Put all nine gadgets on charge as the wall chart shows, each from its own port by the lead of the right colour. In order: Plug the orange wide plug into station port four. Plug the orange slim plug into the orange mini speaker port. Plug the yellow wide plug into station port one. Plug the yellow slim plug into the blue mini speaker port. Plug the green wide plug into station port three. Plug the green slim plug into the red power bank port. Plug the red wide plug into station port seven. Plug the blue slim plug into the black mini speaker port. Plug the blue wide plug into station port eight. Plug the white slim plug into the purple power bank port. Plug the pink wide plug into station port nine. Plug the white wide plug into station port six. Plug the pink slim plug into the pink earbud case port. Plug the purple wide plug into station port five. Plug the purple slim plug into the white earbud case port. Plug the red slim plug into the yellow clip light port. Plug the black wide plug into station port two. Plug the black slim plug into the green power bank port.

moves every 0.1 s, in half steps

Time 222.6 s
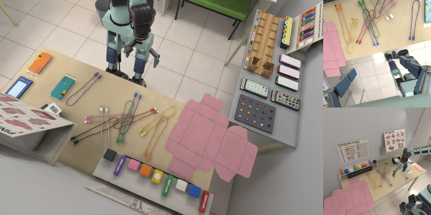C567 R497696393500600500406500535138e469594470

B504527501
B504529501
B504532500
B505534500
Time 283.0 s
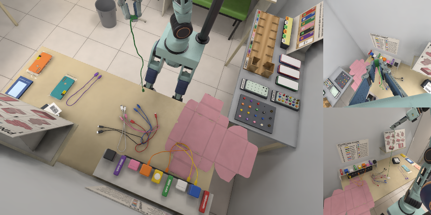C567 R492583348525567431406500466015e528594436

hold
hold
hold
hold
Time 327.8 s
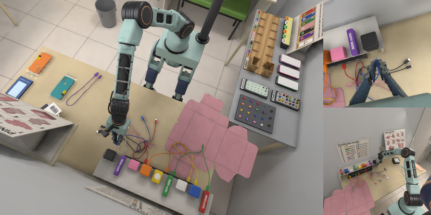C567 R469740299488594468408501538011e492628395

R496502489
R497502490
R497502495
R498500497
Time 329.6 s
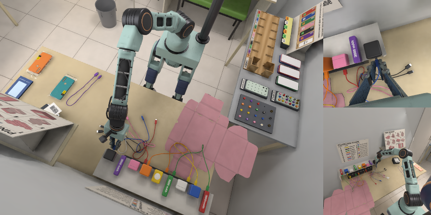C567 R467739293486594468408500538011e492632391

R496500489
R494500485
R493500483
R492500482
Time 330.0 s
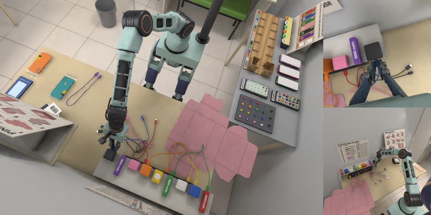C567 R466739291487594469408500539011e492634389

R493500483
R491500480
R499502498498500501500
hold
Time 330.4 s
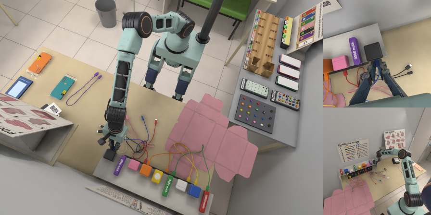C567 R466739291487594470408500538011e492634389

hold
hold
hold
hold
R499500498497500499515
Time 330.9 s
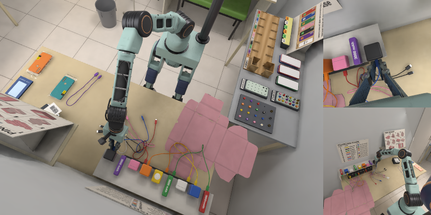C567 R466739291487594469408500538011e492634389

R499498498496500500510
R499498498498500501500
hold
R505492509
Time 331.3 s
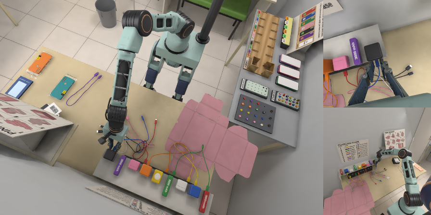C567 R466739291487594468408500538021e492633390

R513474527
R527462547500514500500
R541464567500538500500
R547476570499558498500
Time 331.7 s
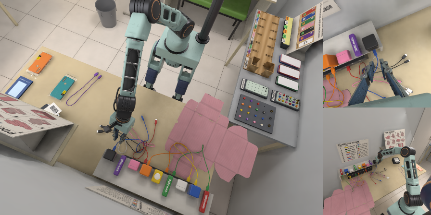C567 R473732303481594471416500555021e500621395

R541488564499572498500
R538496559502578499500e580464486
R540500553502578499500e569478483
R538500554502580499500e562486483
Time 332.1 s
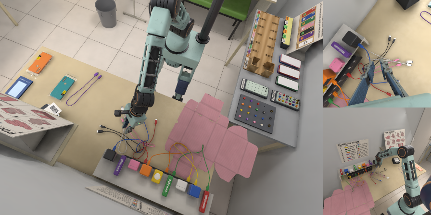C567 R481731315469594485459501591021e517612394

R539500556500580500500e552490486
R542500557500580500500
R539502556502578499500
R541504555501578497500
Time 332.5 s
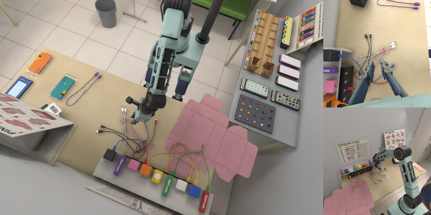C567 R490731328466594504518502598021e527610392

R540508553499578498500
R539518551500580500500
R536532546502578499500
R528550537502576499500
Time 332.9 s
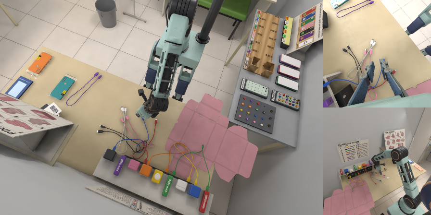C567 R498736339475594522570502571021e531612388

R518572527501574497500
R512590514499556498500e478552450
R503600505500528500500e478558450
R500588500
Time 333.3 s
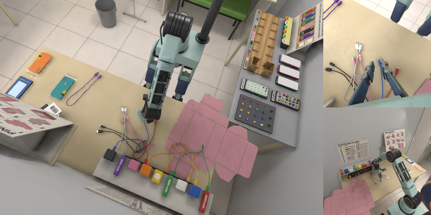C567 R500756342485594530590501544021e528623378

R502566499
R501536497
R499518498
R500508500
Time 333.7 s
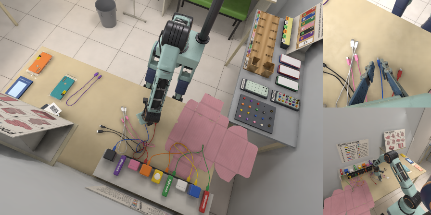C567 R500764341484594530590501545021e527629373

R500502500
hold
hold
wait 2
R502504499
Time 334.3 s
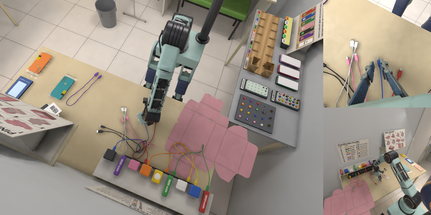C567 R500764341484594529589501545021e527629373

R504508495502502499500
R506508494
R506508494502504499500
R506508494
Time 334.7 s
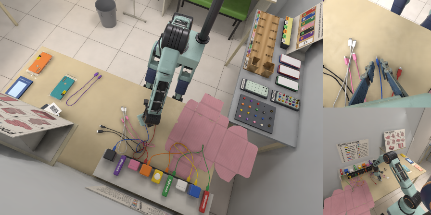C567 R501765340486594531590500543021e527631371

R505508493500502500500
R502508496
R500510500
R500512500
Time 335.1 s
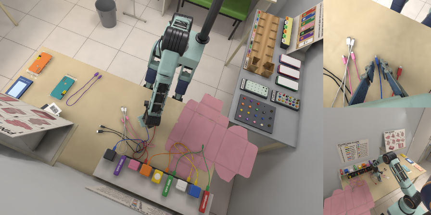C567 R502767339486594531591500542021e527633370

R500512500
R500510500
R500510500
R500510500
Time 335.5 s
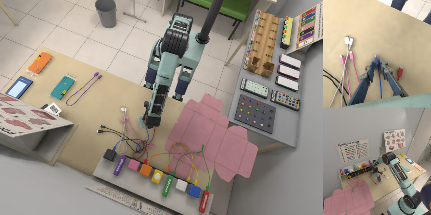C567 R502770339486594531591500542021e527634369

R500510500
R500500500
hold
hold
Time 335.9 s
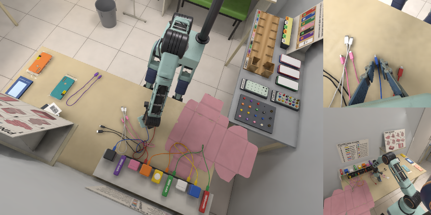C567 R502770339486594531591500542021e527634369

hold
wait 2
R498500501500500500478
hold
hold
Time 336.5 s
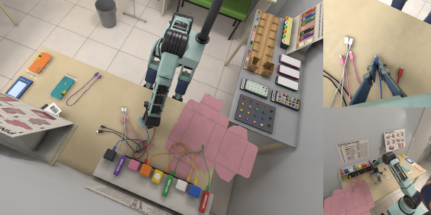C567 R501770340486594531591500542008e527634369

hold
hold
hold
hold
hold
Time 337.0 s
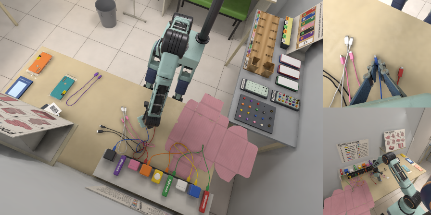C567 R501770339486594531591500542007e527634369

R496496509507504484500
R494492517512508465500
R490490522514510457500
R490492522514510457500
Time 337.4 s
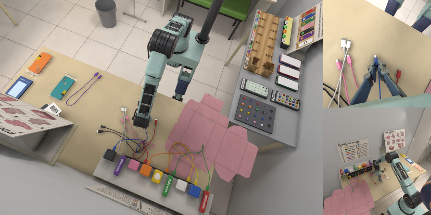C567 R500768342506592538590479537007e515638371

R491494524514508457500
R489498525516508456500
R487500526516510456500
R489504525515510459500
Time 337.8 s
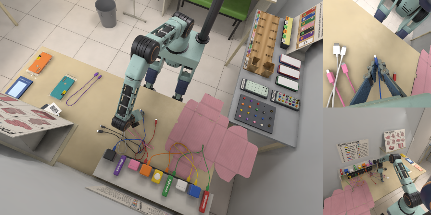C567 R498767347537580547580447527007e499651373

R491506524512508465500
R493508520511506471500
R494506513509504479500
R497504506505502485514
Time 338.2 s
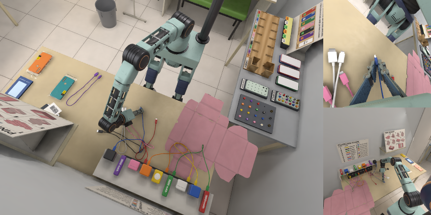C567 R496768351555566551568429519007e491666374

R499502503501500495508
hold
R501500502
R498500501
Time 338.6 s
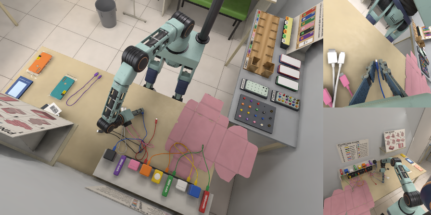C567 R495768352557564551566427518015e490668374

R490494494
R480486486500500500507
R476480482
R478480482500500504500
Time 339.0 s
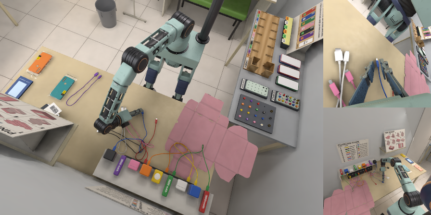C567 R492766349557564551566427518022e490670374

R492486493494500522500
R507494505489500541500e533380509
R515494514488500551500e551364512
R515496514486500552500
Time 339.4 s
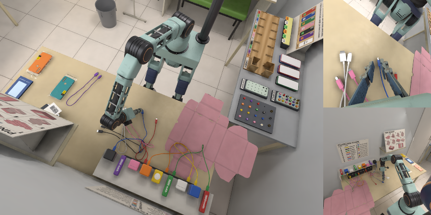C567 R492764350539580547582447522022e496650375

R514494513484500553500
R514494513485498555500
R513496511487498554500
R515496510488500551500
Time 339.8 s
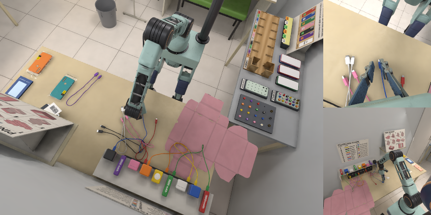C567 R495763353503593537595486526022e516629377

R510496506492500530500
hold
hold
hold
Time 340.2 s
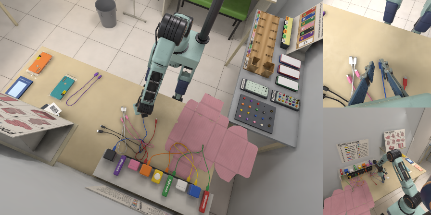C567 R497763354491594533596500527022e524625377

hold
hold
hold
R504502500500502500500
R509504499
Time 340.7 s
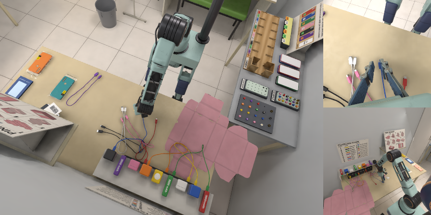C567 R497763354491594533597500526022e524626376

R511504498500502500500
R511502498500504500500
R511502498
R511504498500502500500
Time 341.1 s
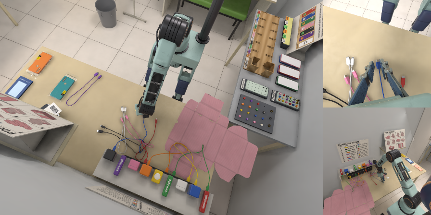C567 R499764353492594533597500524022e525626376

R513504499500504500500
R511502498
R511502498500502500500
R511504498500502500500
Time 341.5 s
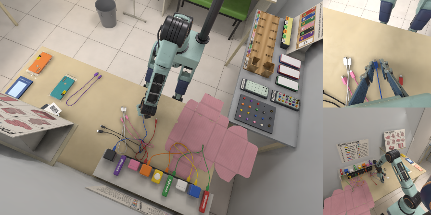C567 R502764353492594534598500522022e526626375

R506506499500502500500
R500508500
R496506500
R495504499
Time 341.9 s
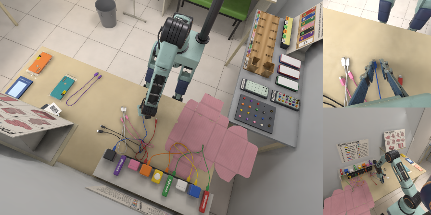C567 R502766353493594534598500521022e526627374

R492504498
R492504498
R493506500
R493506500
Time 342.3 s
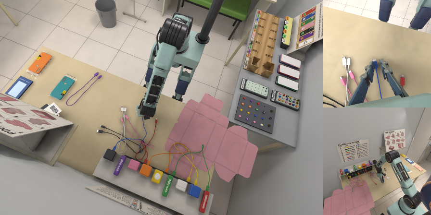C567 R501767353493594534598500521022e525628374

R495506499
R495506499
R497510499
R499510498
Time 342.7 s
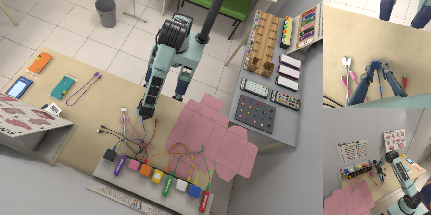C567 R500768352493594534598500521022e525629373

R502498499
hold
hold
hold
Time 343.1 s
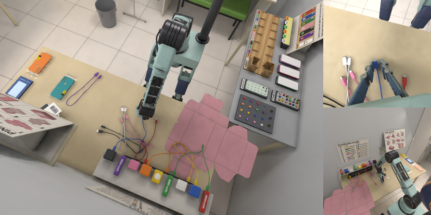C567 R500768352493594534598500521022e525629373

hold
hold
R494500494
R490500490
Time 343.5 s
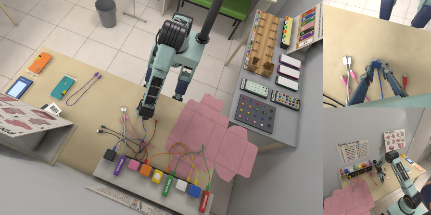C567 R499768351493594534598500521022e525629373

R491500492
hold
hold
hold
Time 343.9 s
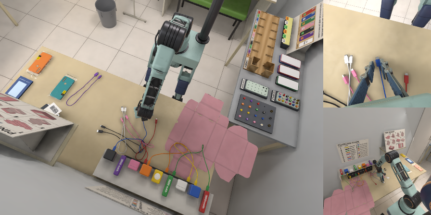C567 R498768351493594534598500521022e524630373

hold
hold
hold
R504504500
